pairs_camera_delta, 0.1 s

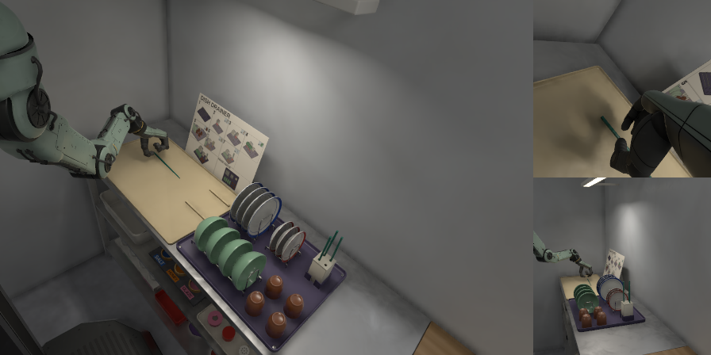R -493 -105 1422, -2 83 55, 58 -44 69, 8, tips 22 36 128, 24 74 130, 8 53 88, -13 48 79. Base. Camera 1729, 16 -76 -63

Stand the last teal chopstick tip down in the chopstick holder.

position x=+0 y=+2 z=+7 rotation rx=-0.4 ry=+1.9 rz=+1.6 grip=-1 thumb thumb_x=+0 thumb_y=+2 thumb_z=+1 index index_x=+0 index_y=+1 index_z=+1 middle middle_x=-1 middle_y=+0 middle_z=+1 ring ring_x=+0 ring_y=+0 ring_z=+2 | base forward=+0 left=+0 turn_left=+0.0
